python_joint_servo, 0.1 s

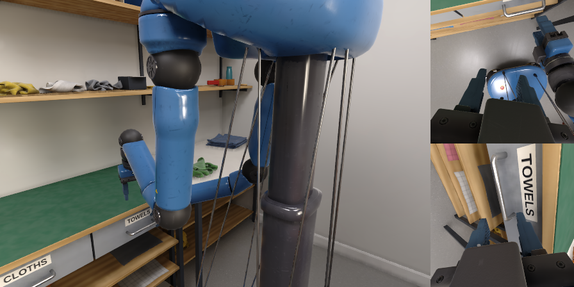R joints -35 0 73 -38 -40 -34, 512 -24 754, 71 1 -71, 71 1 71, 45. L joints -13 0 121 3 -110 -6, 438 121 952, 18 -9 -98, -35 -94 3, 50. Torso joints 735. Base. Camera -368 606 1383, 63 -74 -25, -76 -65 1
right.servo_j([-0.605, 0.005, 1.278, -0.661, -0.701, -0.592])
right.gripper.move(0.045)
left.servo_j([-0.228, 0.000, 2.120, 0.055, -1.925, -0.101])
left.gripper.move(0.050)
torso.move(0.735)
base.move(0.000, 0.000, 0.000)

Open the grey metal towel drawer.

right.servo_j([-0.582, 0.041, 1.204, -0.669, -0.653, -0.593])
right.gripper.move(0.032)
left.servo_j([-0.227, 0.001, 2.118, 0.055, -1.925, -0.102])
